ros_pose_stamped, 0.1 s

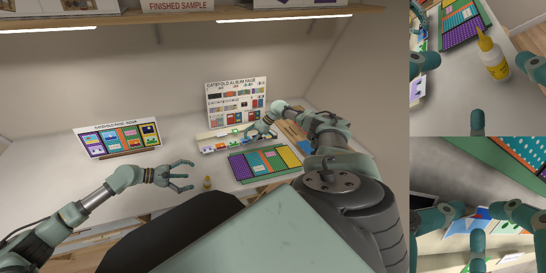R 433 -535 39, 10 46 -88, 19 86 47, 28, tips 0 -23 146, 18 11 145, -19 11 145. L 359 -106 119, -28 -88 -38, -96 28 6, 86, tips 0 51 146, 44 -25 147, -45 -26 147. Base. Head -29 49. Camera 94 -40 686, 58 -31 -75, -48 -88 0
right_pose: {position: {x: 0.4334, y: -0.5349, z: 0.0393}, orientation: {x: 0.106, y: 0.964, z: 0.241, w: 0.026}}
right_gripper: {position: 0.0284}
right_thumb: {thumb_x: 0.0000, thumb_y: -0.0234, thumb_z: 0.1457}
right_index: {index_x: 0.0185, index_y: 0.0108, index_z: 0.1446}
right_middle: {middle_x: -0.0188, middle_y: 0.0109, middle_z: 0.1445}
left_pose: {position: {x: 0.3592, y: -0.1060, z: 0.1194}, orientation: {x: 0.513, y: -0.653, z: 0.313, w: 0.461}}
left_gripper: {position: 0.0858}
left_thumb: {thumb_x: 0.0000, thumb_y: 0.0510, thumb_z: 0.1463}
left_index: {index_x: 0.0437, index_y: -0.0249, index_z: 0.1467}
left_middle: {middle_x: -0.0445, middle_y: -0.0259, middle_z: 0.1466}
base: {forward: 0.0000, left: 0.0000, turn_left: 0.000}
head: {pan: -0.498, tilt: 0.850}

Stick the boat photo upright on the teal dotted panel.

right_pose: {position: {x: 0.4342, y: -0.5370, z: 0.0394}, orientation: {x: 0.106, y: 0.964, z: 0.241, w: 0.027}}
right_gripper: {position: 0.0241}
right_thumb: {thumb_x: 0.0000, thumb_y: -0.0204, thumb_z: 0.1447}
right_index: {index_x: 0.0165, index_y: 0.0088, index_z: 0.1446}
right_middle: {middle_x: -0.0168, middle_y: 0.0099, middle_z: 0.1445}
left_pose: {position: {x: 0.3593, y: -0.1060, z: 0.1195}, orientation: {x: 0.513, y: -0.653, z: 0.313, w: 0.461}}
left_gripper: {position: 0.0861}
left_thumb: {thumb_x: 0.0000, thumb_y: 0.0511, thumb_z: 0.1463}
left_index: {index_x: 0.0440, index_y: -0.0252, index_z: 0.1467}
left_middle: {middle_x: -0.0447, middle_y: -0.0260, middle_z: 0.1464}
base: {forward: 0.0000, left: 0.0001, turn_left: 0.000}
